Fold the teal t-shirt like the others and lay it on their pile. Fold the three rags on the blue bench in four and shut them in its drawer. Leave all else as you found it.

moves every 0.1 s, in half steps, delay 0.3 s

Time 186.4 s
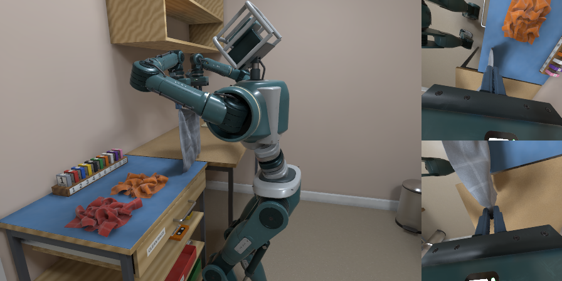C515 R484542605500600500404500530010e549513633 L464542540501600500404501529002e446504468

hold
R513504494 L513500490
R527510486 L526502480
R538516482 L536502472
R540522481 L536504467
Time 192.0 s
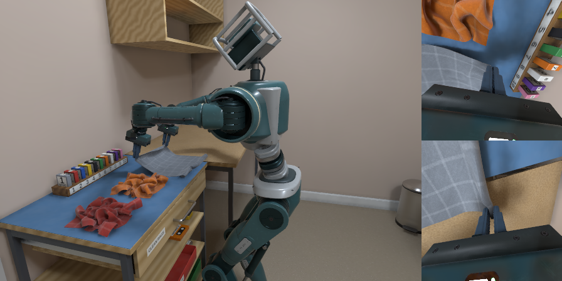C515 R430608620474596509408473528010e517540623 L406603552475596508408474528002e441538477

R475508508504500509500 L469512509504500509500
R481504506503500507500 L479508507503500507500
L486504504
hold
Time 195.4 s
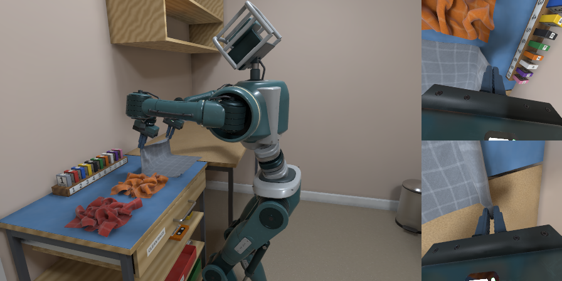C515 R438595617463592511412461527010e529534630 L415589549463592511412461527002e440528468

R548514486 L556516483502500504500
R549520483499500503500 L555524481
R547526484500500504500 L555532481499500503500
R546530487502500504500 L554536483499500503500e500506504
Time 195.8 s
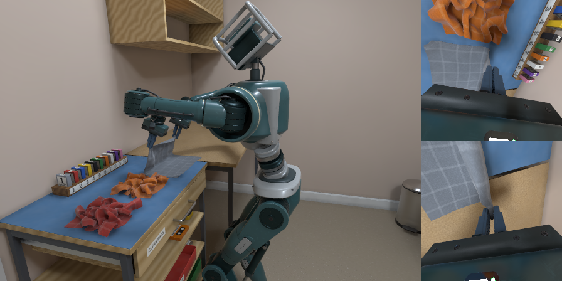C515 R448595614463592511412461527010e537533633 L427589545463592512412462527002e439526465

R544532485502500504500 L550538485500500504500
R542532486 L546536487502500504500
R538530488502500504500 L546540485502500504500
R536532489502500504500e526504504 L542542486
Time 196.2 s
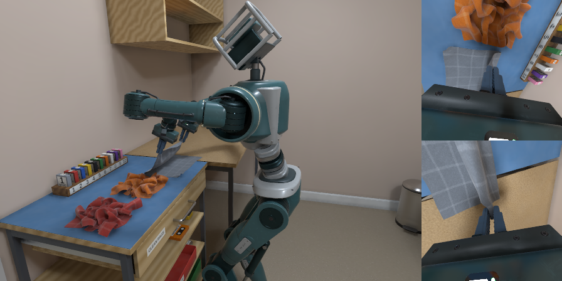C515 R458601611460591512413459526010e546535635 L438595542461591512413459526002e439528464

R535536489502500504500 L540546487502500504500
R531538491502500504500 L536548489502500504500
R527538493502500504500 L533548490500500504500
R524534494 L529544492
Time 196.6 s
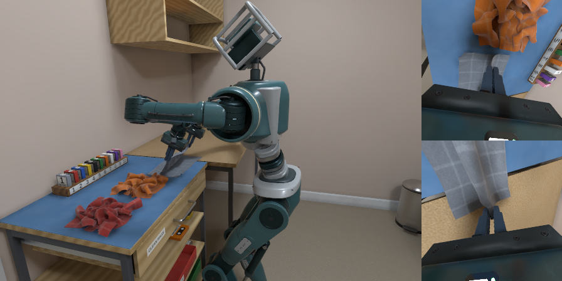C515 R465607608458590513414456526010e552538636 L446603539459590513414457526002e439531466

R517528495501500502500 L521534493501500502500
R512520497 L513526494501500502500
R506512498 L507514497
hold
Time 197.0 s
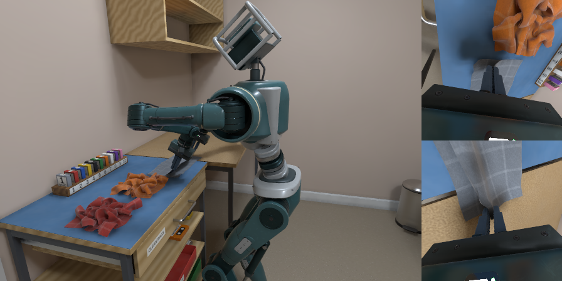C515 R471614607456589513415454526010e555540637 L454613537456589513415454526002e439538469

hold
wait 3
R508504499 L504508498
R514510498 L509516496
R518512497 L515522494
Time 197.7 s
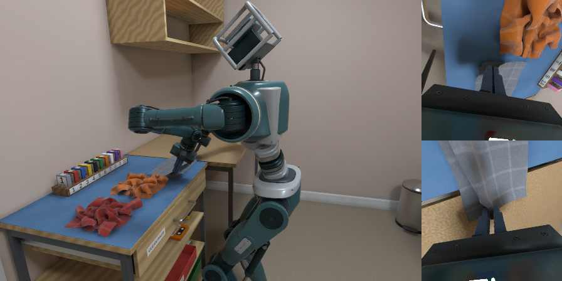C515 R472617606456589513415454526010e556542637 L456616536456589514415454526002e440541470

R518512497 L515520496e501506508
L510512498
R504502500
hold
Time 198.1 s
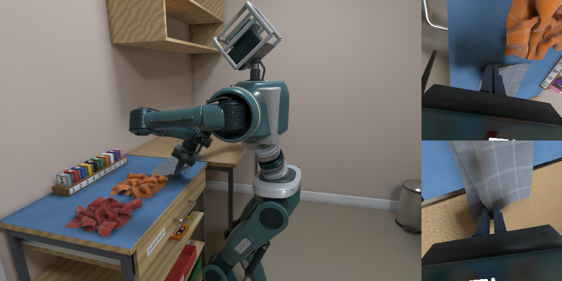C515 R475619606456589513415454526010e558542637 L458619535456589514415454526002e440543471

R500500500
R500500500501500502506 L499500498500500500510
L499500498500500500505
R500500500500500500510 L500500500500500500503
R498498501500500500507
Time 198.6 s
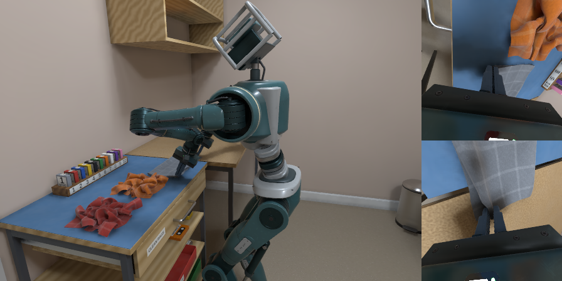C515 R476619605456589513415454526010e559542637 L458620535456589514415454526002e440543472

R497496499500500500509 L500496500500500500516
R504490498 L503490497
R512482497500500500516 L508482494500500500508
R524466496499502498500 L517466488500504500500
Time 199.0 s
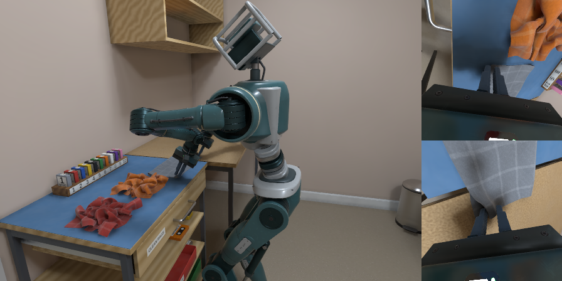C515 R476619605455588514416453526019e559542637 L458620535456589514415454526010e440543472

R533454495497506497500 L522450484497508499500
R523452499493514494500 L515446485493516494500
R511460504490520491500 L505454487490526491505
R503466507489524490500 L495460489487530490500
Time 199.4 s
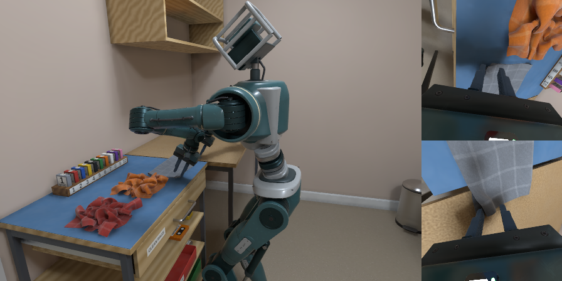C515 R479615605455588514416453526035e562541637 L460616534456589514415454527027e440541471

R502466510490526487504 L493462488487532490500
R502466510488526488500 L493462488489532490500
R501468513489524490503 L491464489489532490504
R502470514489524490500 L488466488486530488500
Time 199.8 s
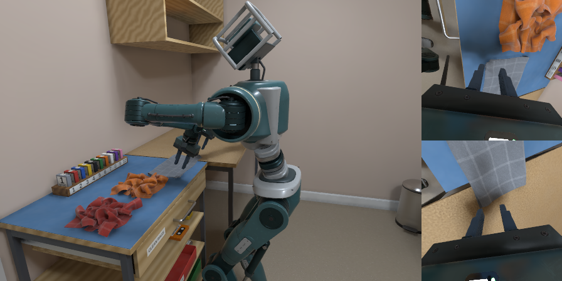C515 R482607605462592513417460540035e565538637 L462606531463592515419460543032e439532465

R502472514491524489500 L484468487487530490503
R503474516491526489500 L480472489489532490500e504474468
R503478518488526488500 L477476488487532490500
R502482521488524488500 L473478488487532490500
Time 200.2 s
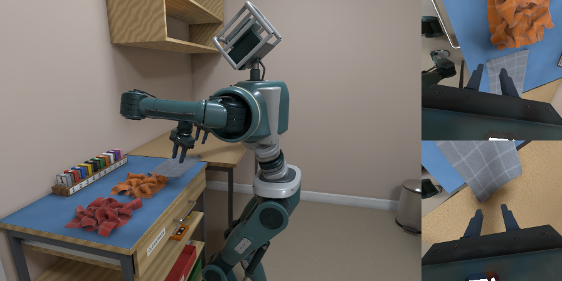C515 R483600608471595512422469555040e563536637 L460599529472595514427470561036e439526457

R501486522489524490504 L468482487487530490504
R500490520492522491500e493488499 L467488488489528490500
R502494519492520491500 L467492490490526491500
R500496515492516492500 L473496492493520494500
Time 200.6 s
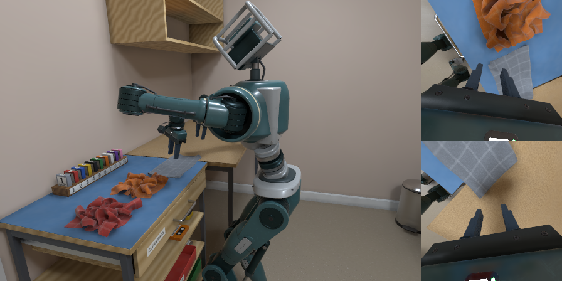C515 R483595612483598508433482572040e562534637 L455593526483598509443483581039e439521451

R501498513496512495500 L481498495494514496500
R501500506498506496500 L488500498497508497500
hold
R500502500500500500500
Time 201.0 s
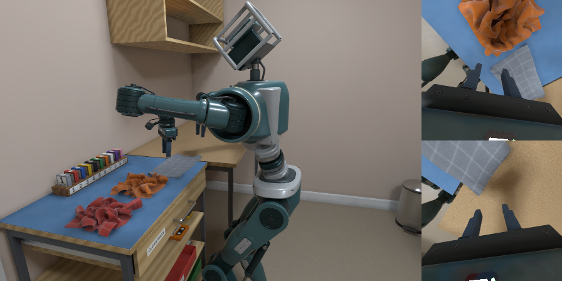C515 R483593616490599503444492582044e560533637 L448591523491599504458492591043e440522448

hold
hold
L497500508500504500500
L494502516500510500500
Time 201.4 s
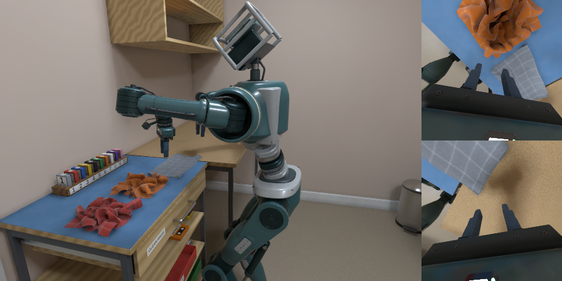C515 R483593617492600503446493584044e560533637 L447591523492600503461494592043e439522448

L490504526499518498500
L488508533499522498500
L488516538501526497500
L488522538500530496503
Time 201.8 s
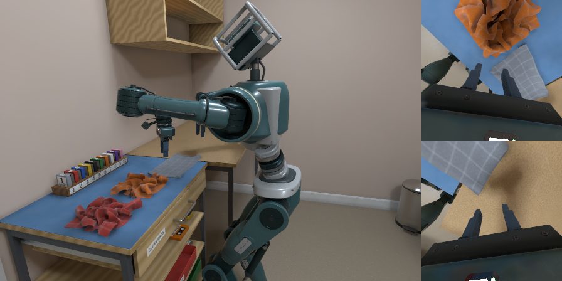C515 R484593617492600503446493584044e560533637 L446591525492600503464494593043e439522449

L487528536500530496500e499514538
L490532533500530496500
L493536529501530497500
R500500500 L494538527501530497500
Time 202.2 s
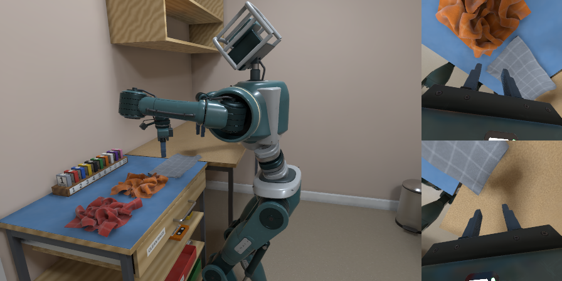C515 R484593617492600503446493584044e560533637 L444594532496600504482496598045e439526456

L494542522501530497500
L497548519501528497500
L497554514502526499500
L498554512503522501500
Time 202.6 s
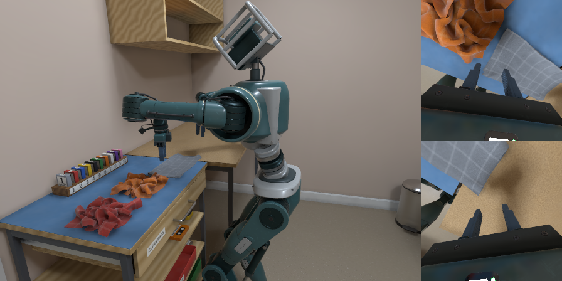C515 R484593617492600503446493584044e560533637 L442600538499600504502496600046e439530462

L501548506503518501500
L502536506503512501500
L501520502503506501500
L498506501
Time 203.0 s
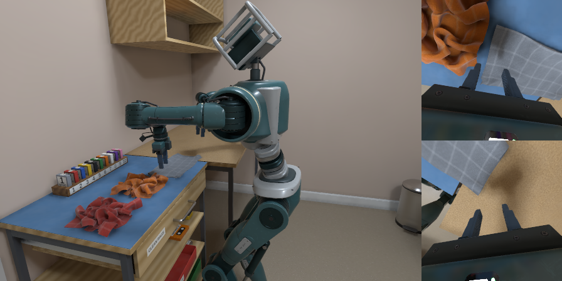C515 R483593617492600503446493584044e560533637 L442612542501600505523495597046e439537466

L498500501500500500500
L500498500
L502500499
L501508502e501496506
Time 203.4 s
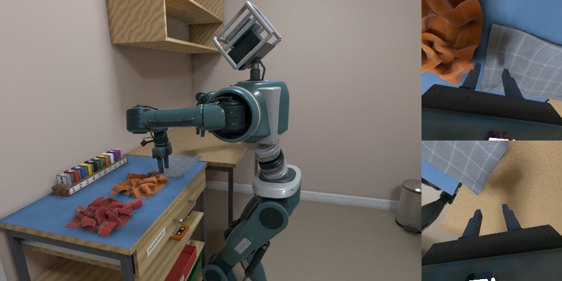C515 R483593617491600503446493584044e560533637 L442617542501600506529494595046e439540466

L502520504
L502524506
L504524505
hold
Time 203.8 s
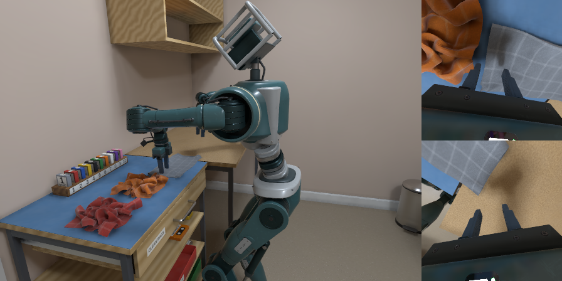C515 R484593617492600503446493584044e560533637 L442618543501600506529494595046e439540467

L501506502
hold
hold
hold
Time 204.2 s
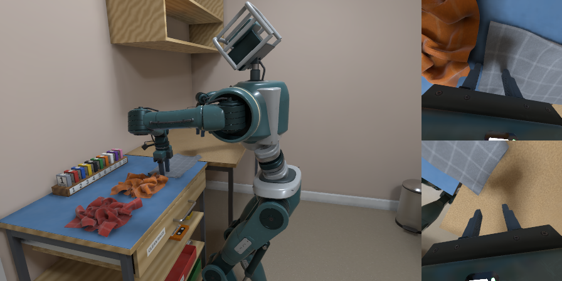C515 R483593617491600503446493584044e560533637 L442622544501600506529494595046e440542469

L500502500
L500506500
L500508500
L500508500
L500508500
L500510500
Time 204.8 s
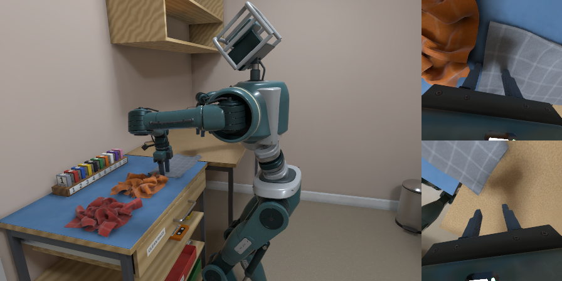C515 R484593617492600503446493584044e560533637 L442623544501600506529494596046e440543469

hold
L500508500
hold
hold
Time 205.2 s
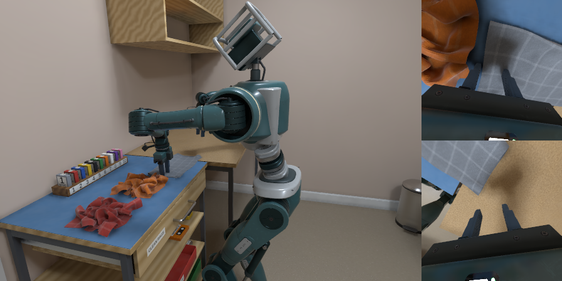C515 R484593617491600503446493584044e560533637 L442624544501600506529494596046e440543469

hold
L500508500500500500500
L500506500498500501500
L500506500497500499500
L500506500
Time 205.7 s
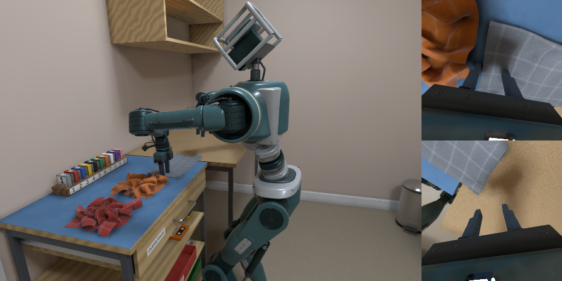C515 R484593617491600503446493584044e560533637 L442624544501600505529495596046e440543469

L500506500500500500500
L500508500
hold
hold
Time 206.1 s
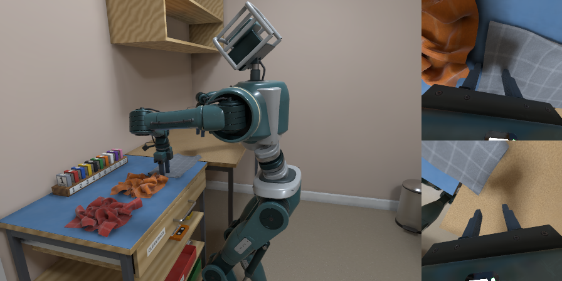C515 R484593617491600503446493584044e560533637 L442624544501600503529497596046e440543471

L500508500502500499495
L501506502
L502506504502500499491
L503506507
L503508507502500499495
L503506507
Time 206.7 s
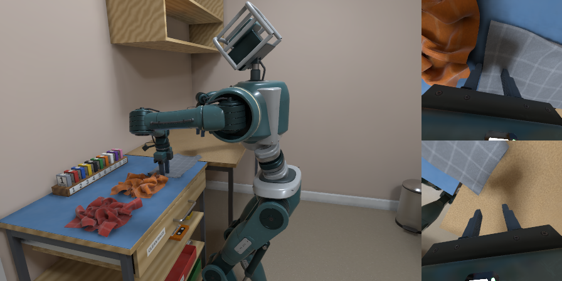C515 R484593617491600503446493584044e560533637 L442624543500600503529497596042e440543470

L503508507502500499495
L503508507
L502506506502502499495
L503506507
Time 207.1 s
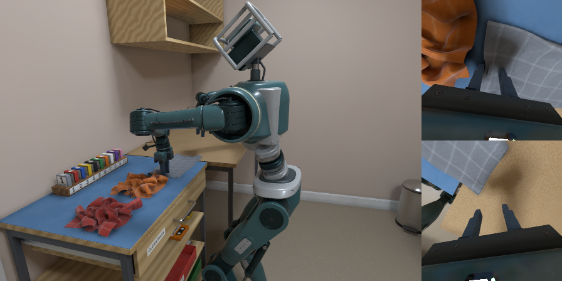C515 R484593617491600503446493584044e560533637 L443624544500600504529496596033e440543471

L502508504499500498495
L502508506
L502508504500500500496
L502508504
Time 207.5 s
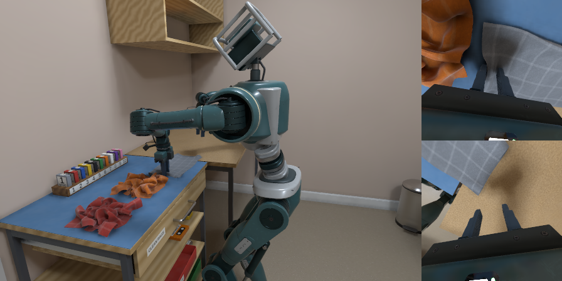C515 R484593617491600503446493584044e560533637 L443624546500600505529495595023e440543471

L502508504500500500496
hold
L502508504500500500496
L502508506
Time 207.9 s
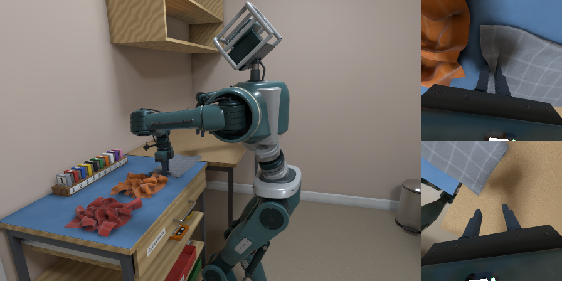C515 R484593617491600503446493584044e560533637 L443624547501600505529495595014e440544472

L502508506
L503508507
hold
hold
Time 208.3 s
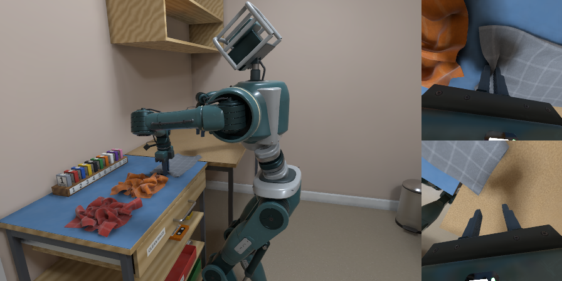C515 R484593617491600503446493584044e560533637 L443624547501600505529495595009e441544473

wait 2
L503500507499500498500
L505488511
L506474515498500501500
L506462515498500501500
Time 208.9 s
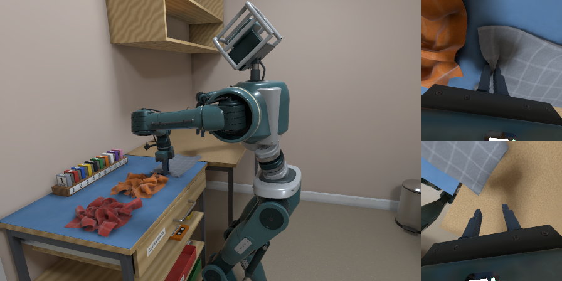C515 R484593617491600503446493584044e560533637 L443624548500600505529495596009e441544473

L506456519496500500500
L507454525
L508456529496500500500
L508458529e511474535
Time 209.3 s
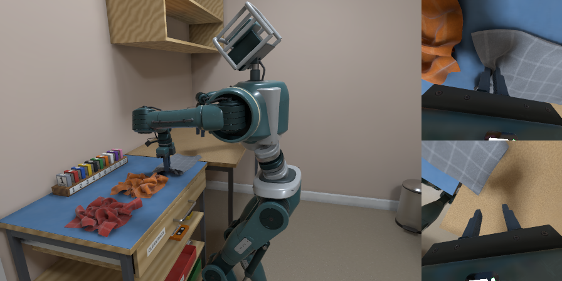C515 R484593617492600503446493584044e560533637 L445619550501600504529496596008e441542476

L509462531498500501500
L511462535
L514466538
L511468541
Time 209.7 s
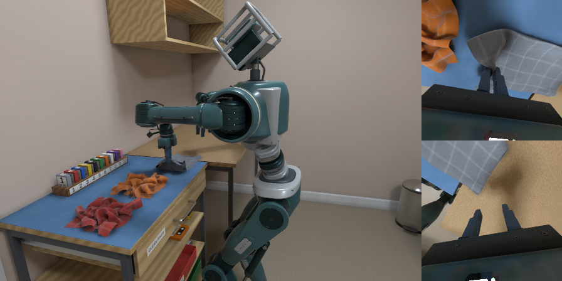C515 R483593617492600503446493584044e560533637 L446610556501600501529499596008e443537482

L511474541
L512478538
L511484530
L508488523
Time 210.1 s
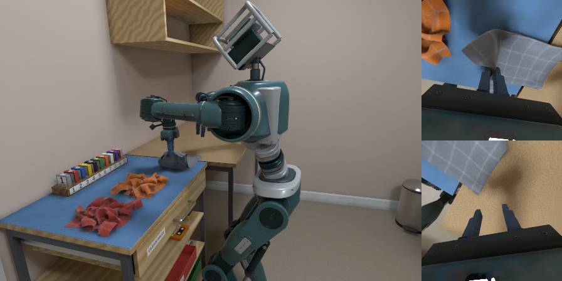C515 R483593617492600503446493584044e560532637 L449603563501600500529499596008e446534489

L504494514
hold
hold
hold
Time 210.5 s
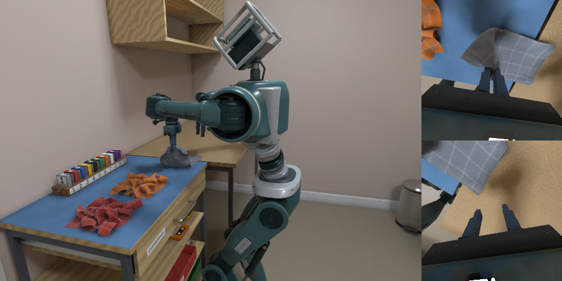C515 R484593617492600503446493584044e560532637 L451599570501600500529500596008e450533495

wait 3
L499500498
L498500496 B500500499
L496500495 B500500497
L495500493500498500500 B500500495
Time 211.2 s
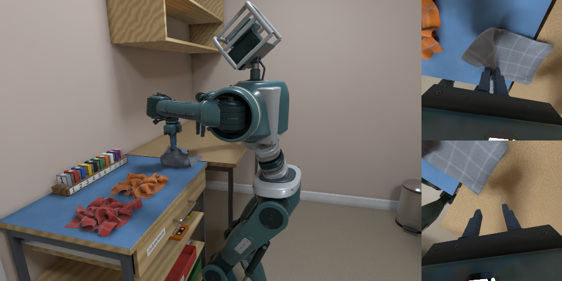C515 R483593617491600503446493584044e560532637 L451598571501600501529499596008e450533496

L493500490 B500500493
L492500486500496500500 B500500491
L489500485500496500500 B500500489
L489500485500494500500 B500500488
